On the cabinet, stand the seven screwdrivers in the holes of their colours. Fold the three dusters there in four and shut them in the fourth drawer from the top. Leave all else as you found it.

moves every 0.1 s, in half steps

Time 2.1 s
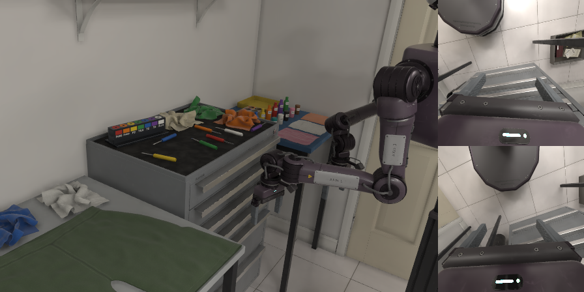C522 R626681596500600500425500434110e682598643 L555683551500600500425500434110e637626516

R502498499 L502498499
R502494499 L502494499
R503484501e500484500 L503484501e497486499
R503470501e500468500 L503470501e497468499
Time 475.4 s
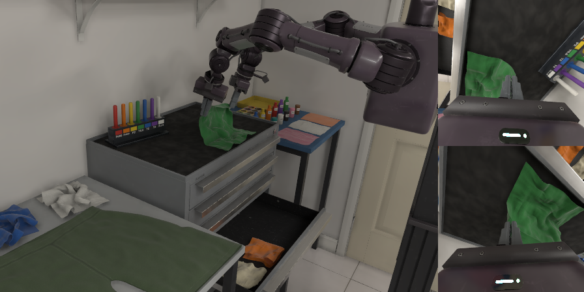C522 R523613646472596506508508401002e615526638 L496609601481596521406476525002e538521520

hold
R507490496 L506490494
R511480494 L510482492
R514470492501500502500 L513470491501500502500
R518464490504500503500 L517462489
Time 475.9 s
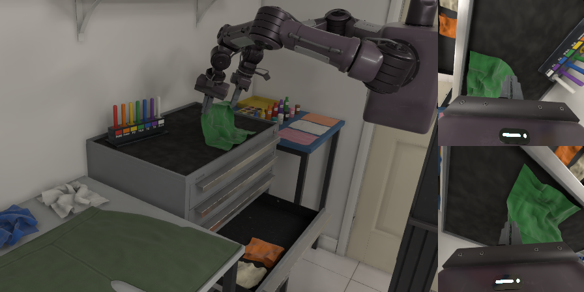C522 R524610645472596506508508401002e617524640 L497606601480596522406475525002e538519517

R523458487504500503500 L520454487501500502500
R522452486502500504500 L520452487501500502500
R522452486502500504500 L519452485501502502500
R524454485 L522452486501502502500
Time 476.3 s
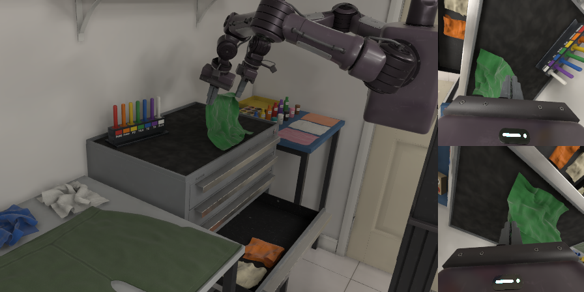C522 R528600642469595508507511401002e623519644 L501595598479595523407473525002e538514512

R527456483502500504500e520474507 L523454483502500504500
R531460481503500505500 L528458480502500504500
R534462479505500504500 L531460478503500505500e504476475
R536462478504500503500 L531462478503500505500
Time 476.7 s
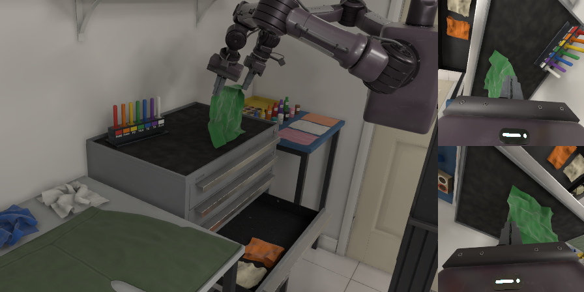C522 R534591638466594510507513401002e630513647 L506586594476594525408470525002e538508505

R533462477502500504500 L534464479502500504500
R534468479503500505500 L533466477502500504500
R538478477503500505500 L535474476503500505500
R542488472502500504500 L540484473505500504500
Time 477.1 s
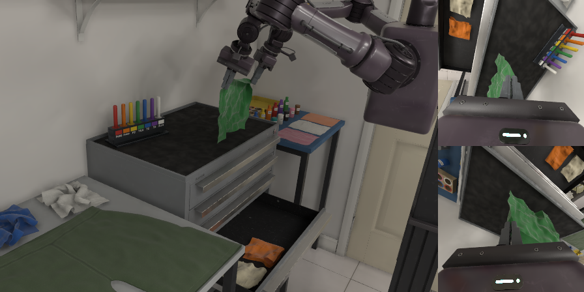C522 R541584634463592512507516401002e637510650 L512579590473593526409466524002e539505497

R545494470504500503500 L544494471505500504500
R545498470505500504500e522492506 L544498469502500504500
R545500470503502505500 L544498469502500504500
R544500471502502504500 L544500471502500504500e504494477
